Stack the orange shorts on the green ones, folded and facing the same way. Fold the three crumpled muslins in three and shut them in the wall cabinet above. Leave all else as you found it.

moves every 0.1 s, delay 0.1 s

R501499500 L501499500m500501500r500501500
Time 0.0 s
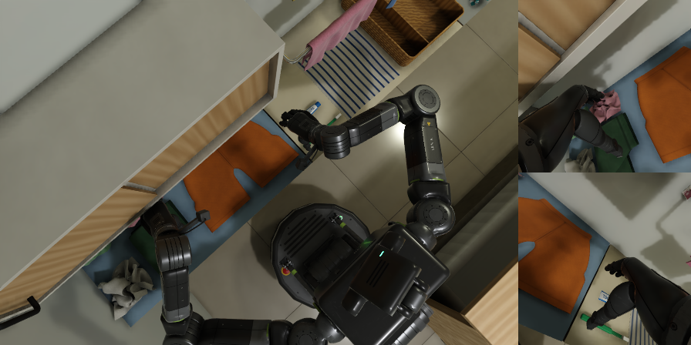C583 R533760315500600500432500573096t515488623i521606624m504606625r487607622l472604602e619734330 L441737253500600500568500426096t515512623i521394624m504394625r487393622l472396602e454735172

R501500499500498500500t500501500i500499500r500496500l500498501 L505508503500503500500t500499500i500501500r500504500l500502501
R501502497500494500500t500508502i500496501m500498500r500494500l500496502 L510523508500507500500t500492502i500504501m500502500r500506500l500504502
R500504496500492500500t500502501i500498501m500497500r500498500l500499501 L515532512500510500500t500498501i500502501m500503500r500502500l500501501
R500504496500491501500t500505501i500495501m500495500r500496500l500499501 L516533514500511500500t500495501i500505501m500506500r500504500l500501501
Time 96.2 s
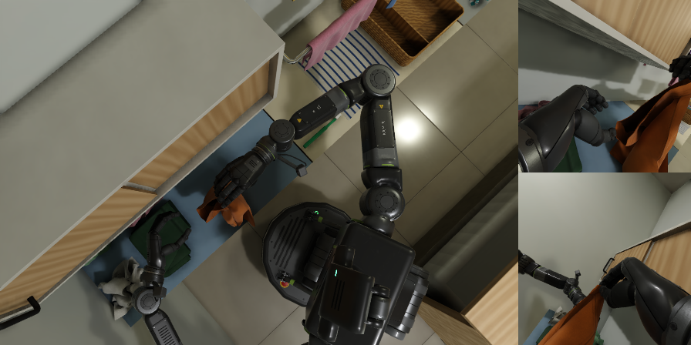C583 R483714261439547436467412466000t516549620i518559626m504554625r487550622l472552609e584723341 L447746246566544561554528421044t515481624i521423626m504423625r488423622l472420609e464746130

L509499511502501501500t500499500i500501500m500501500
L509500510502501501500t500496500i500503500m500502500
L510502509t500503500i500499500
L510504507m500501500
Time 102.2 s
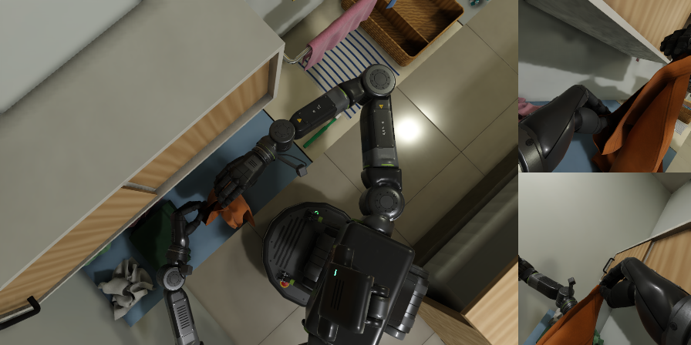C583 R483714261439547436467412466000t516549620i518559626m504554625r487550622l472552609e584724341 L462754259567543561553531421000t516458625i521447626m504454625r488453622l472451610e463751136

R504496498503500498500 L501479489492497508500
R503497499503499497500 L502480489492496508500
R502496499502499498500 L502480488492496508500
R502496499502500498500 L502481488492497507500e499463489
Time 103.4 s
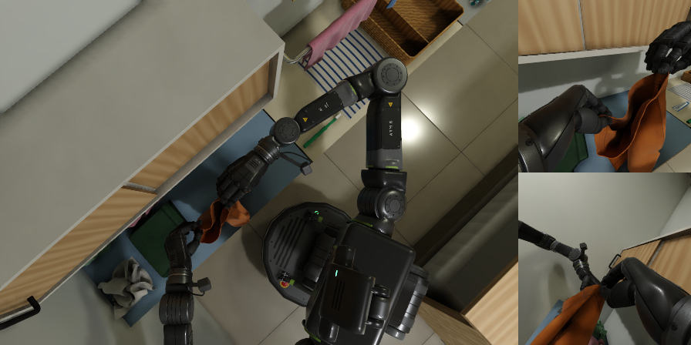C583 R485712260445559440461419457000t516549620i518559626m504554625r487550622l472552609e586710340 L462733244539576552558524422000t516458625i521447626m504454625r488453622l472451610e463715122

R502497499503499498500 L503485485496496504500
R502497499503499498500 L502485485496496504500
R502497499502499498500 L503485485496496505500
R502497499502500498500 L503486484496496505500
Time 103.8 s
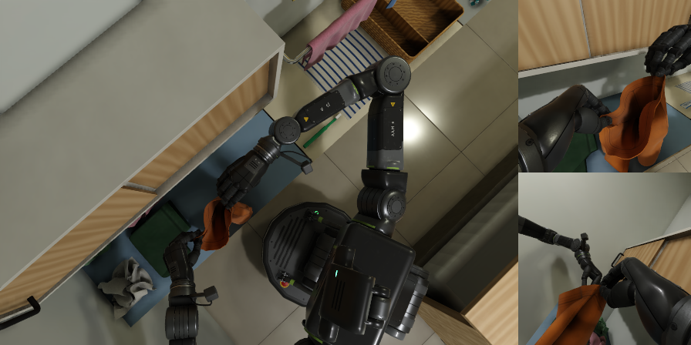C583 R486711260448562442459422453000t516549620i518559626m504554625r487550622l472552609e586706340 L462727237530581550561524424000t516458625i521447626m504454625r488453622l472451610e466711118

R502496500502500498500 L503486484496496505500
R502497499503499498500 L502486485496496505500
R502497499503499498500 L503486485496495504500
R502497499503499498500e500494499 L503486485496495504500e508489492
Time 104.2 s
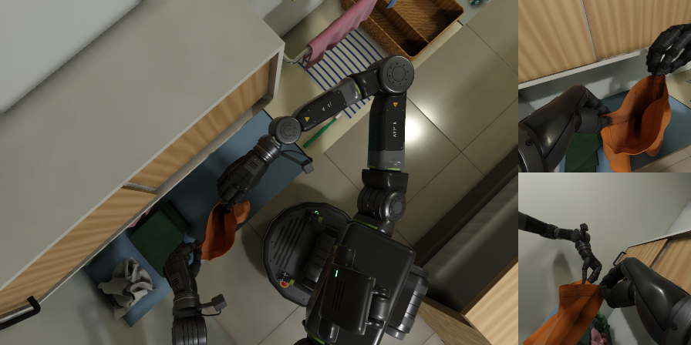C583 R486710260450566443457425450000t516549620i518559626m504554625r487550622l472552609e586702339 L462722231521586547564524427000t516458625i521447626m504454625r488453622l472451610e469708114

R502497500503499498500 L504486485496496505500
R502497500503498497500 L504485485496495505500
R502497499503498497500 L504485485496495505500
R502497499504499497500 L504486485495495505500
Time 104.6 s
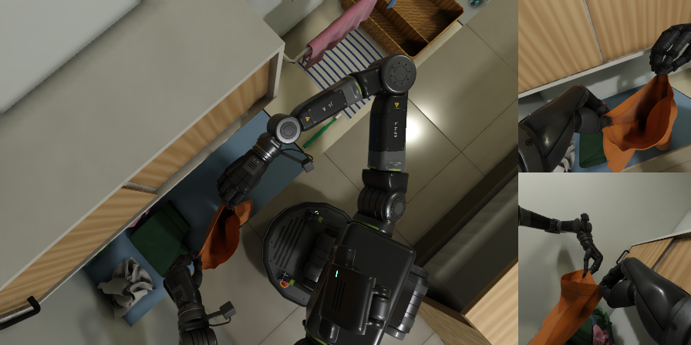C583 R487710261454569445455428447000t516549620i518559626m504554625r487550622l472552609e586699338 L463717225513589544567524430000t516458625i521447626m504454625r488453622l472451610e472704111

R503497499504499497500 L504486485495495505500
R503496499504498497500 L505486485496495505500
R503496500503498498500 L505486485496495505500
R503497500503498498500t503518491 L505487486496495505500
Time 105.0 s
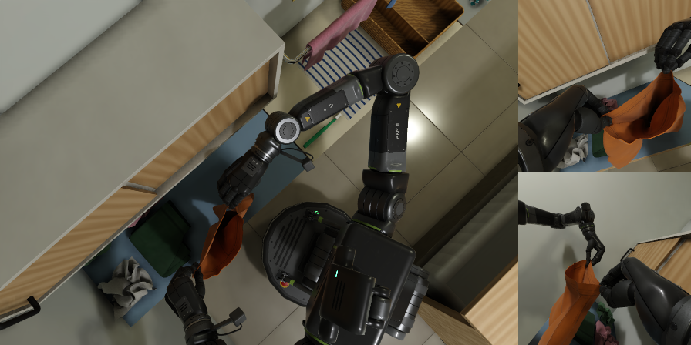C583 R488709260458574448454433442000t516549620i518559626m504550623r487550622l472552609e585695337 L464712219503592539571525434000t516458625i521447626m504454625r488453622l472451610e474701109

R502499499502499498500i502479492l500499500 L503491491497497503500
hold
Rt502517491r500499500
R501498501t502512493i494482492m500497499l500499500 L501499500
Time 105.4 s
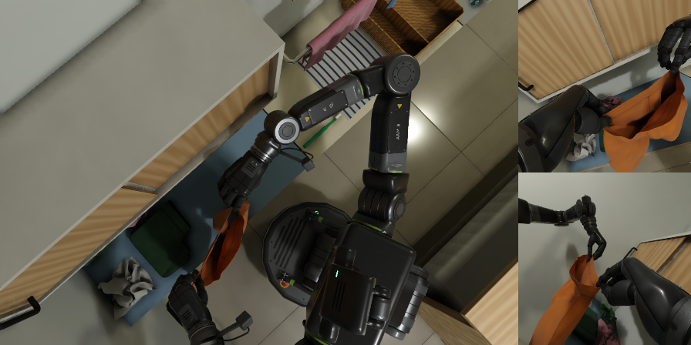C583 R488709260461577449453436439000t516558617i525551624m504549622r487550622l472552609e585693336 L465708215497594535572526436000t516458625i521447626m504454625r488453622l472451610e476699108

Rt502509495i496491496
Ri496491496
Rm501497499
Ri497489495r500502500l500502500
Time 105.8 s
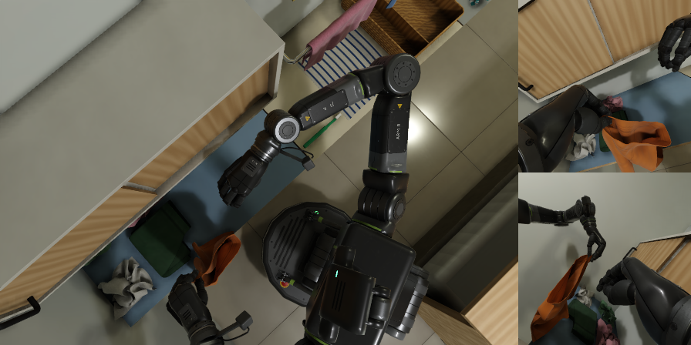C583 R488708260461577449453436440000t514559617i522549624m503549623r487549622l472551609e585693336 L465709215498594535572526436000t516458625i521447626m504454625r488453622l472451610e476699108

hold
hold
Rt504504498i500491497m501498499
Rt502496501i501496499m500500501
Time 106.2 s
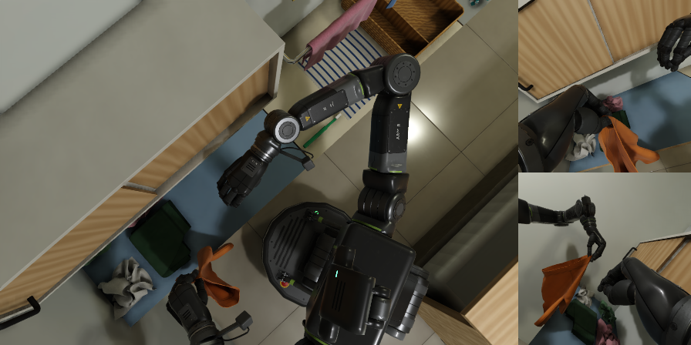C583 R488708260461577449453436440000t513558617i520549624m503550623r487551622l472553609e585693336 L465709215498594535572526436000t516458625i521447626m504454625r488453622l472451610e476699108

Rt501488504i501500501m500502502
Rt500486504i501502501m500503502
Rt499487504
Ri501503501
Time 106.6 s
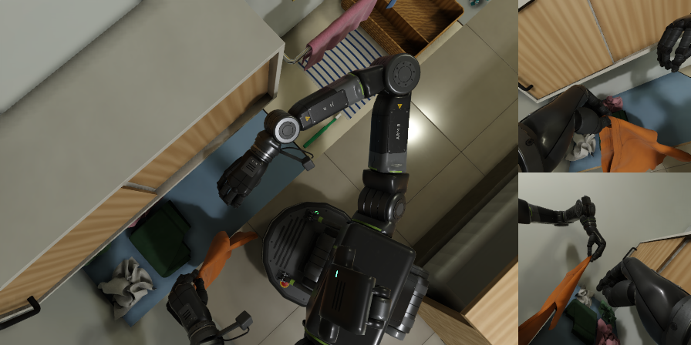C583 R488709260461577449453436440000t514555616i522549625m504549624r487551622l472553609e585693336 L465709215498594535572526436000t516458625i521447626m504454625r488453622l472451610e476699108

Rt498488504
Rt498488503i501504501
Ri502504501m499505502
Rt497488504i502505502
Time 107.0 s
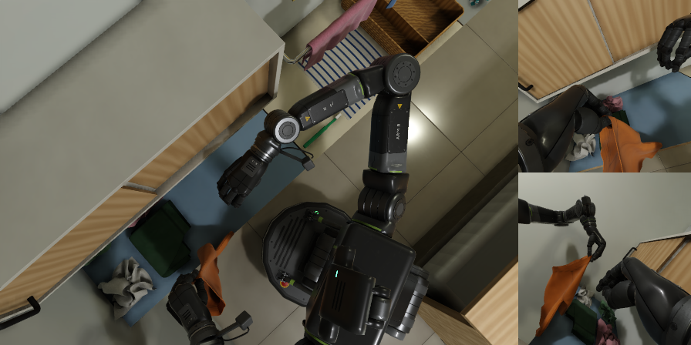C583 R488709260461577449453436440000t514554616i523548624m504548623r487551622l472553609e585693336 L465709215498594535572526436000t516458625i521447626m504454625r488453622l472451610e476699108

Rt497488503
Rt496482504i502506502m499503503
hold
Rt496483504i502505502m500502502
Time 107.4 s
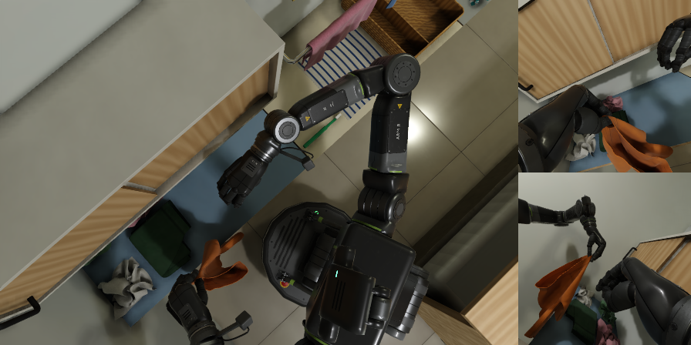C583 R488709260461577449453436440000t514547616i524551625m503549625r487551622l472553609e585693336 L465709215498594535572526436000t516458625i521447626m504454625r488453622l472451610e476699108

Rt498490503i500501501
Rt501495502i499499500
Rt502498503i498498500
Rt502500502i498498499
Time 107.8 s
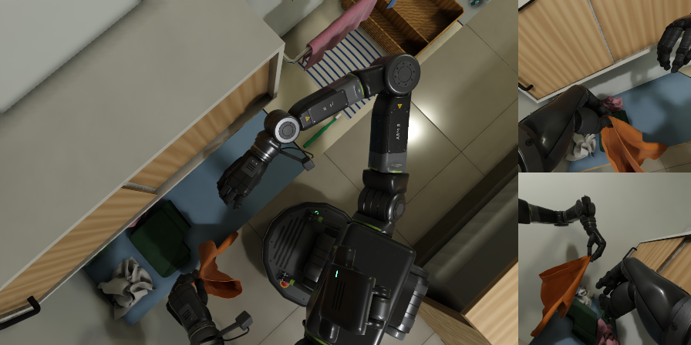C583 R488709260461577449453436440004t511533620i525553627m503551626r487551622l472553609e585693336 L465709215498594535572526436000t516458625i521447626m504454625r488453622l472451610e476699108

Rt502501502
Ri499501500
Rt501501501i500503501m501500500
Rt501502501i500503501
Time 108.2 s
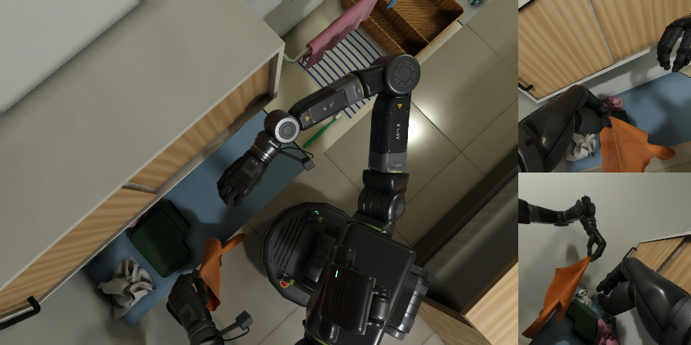C583 R488709260461577449453436440001t513533623i522548625m503551626r487551622l472553609e585693336 L465709215498594535572526436000t516458625i521447626m504454625r488453622l472451610e476699108

Rt501502501
Rt501503501
Rt501504501i499501500m500500499
Rt501504500
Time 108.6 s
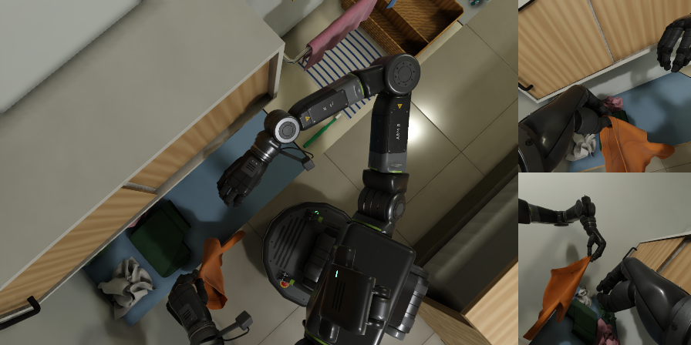C583 R488709260461577449453436440000t514536624i522549625m504551626r487551622l472553609e585693336 L465709215498594535572526436000t516458625i521447626m504454625r488453622l472451610e476699108

Rt501505500
Rt501506500
hold
Rt501506498i500500499m500499500
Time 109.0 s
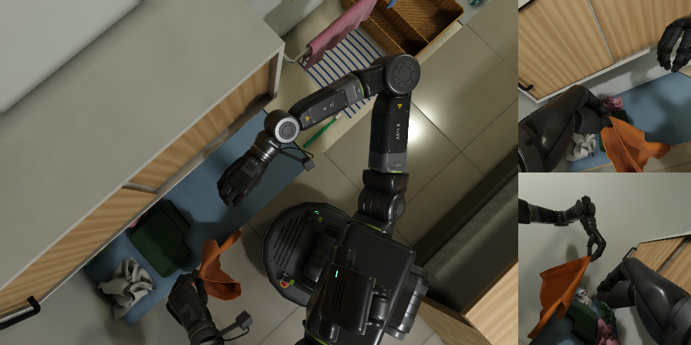C583 R488709260461577449453436440000t514538625i521548625m504551625r487551622l472553609e585693336 L465709215498594535572526436000t516458625i521447626m504454625r488453622l472451610e476699108

Rt501504498i500500499
hold
Rt501505499
hold
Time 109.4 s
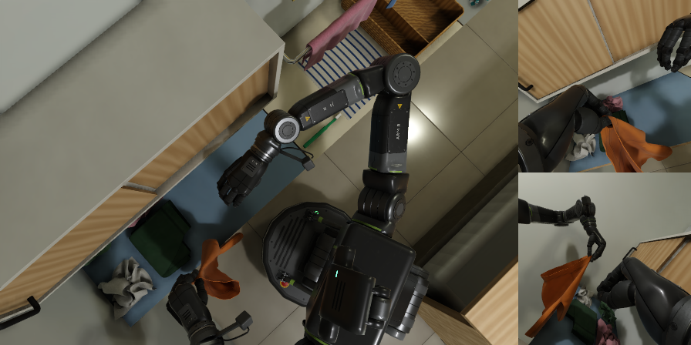C583 R488709260461577449453436440000t514539625i521548625m504550625r487551622l472553609e585693336 L465709215498594535572526436000t516458625i521447626m504454625r488453622l472451610e476699108

hold
Rt501504498i501501500
hold
hold
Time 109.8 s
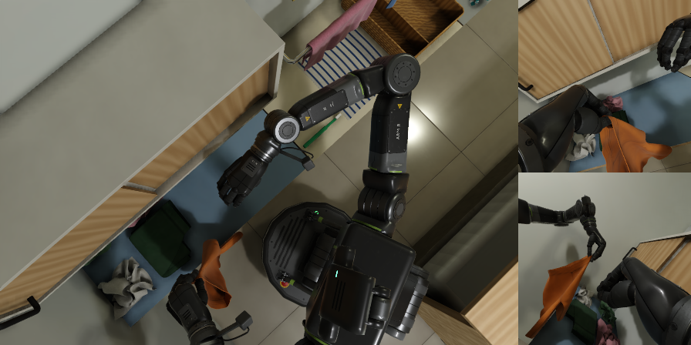C583 R488709260461577449453436440000t514539625i521548625m504550625r487551622l472553609e585693336 L465709215498594535572526436000t516458625i521447626m504454625r488453622l472451610e476699108

Rt501505498
hold
hold
hold
